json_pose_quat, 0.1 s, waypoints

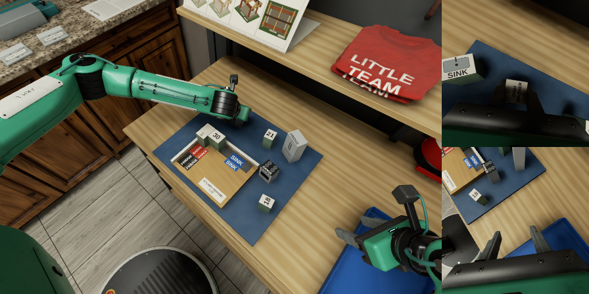R 602 -286 175, 19 41 -89, 91 -42 0, 58. L 760 186 62, 55 18 -81, 31 -95 0, 37. Base. Camera 344 -157 691, 35 39 -85, 69 -72 -5
{"right": {"position": [0.602, -0.286, 0.175], "rotation": [0.125, -0.820, -0.523, -0.198], "gripper": 0.058}, "left": {"position": [0.760, 0.186, 0.062], "rotation": [0.047, -0.940, -0.150, -0.302], "gripper": 0.037}, "base": [0.000, 0.000, 0.000]}

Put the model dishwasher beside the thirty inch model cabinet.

{"right": {"position": [0.603, -0.285, 0.175]}, "left": {"position": [0.758, 0.184, 0.078], "rotation": [0.050, -0.941, -0.150, -0.300], "gripper": 0.027}}
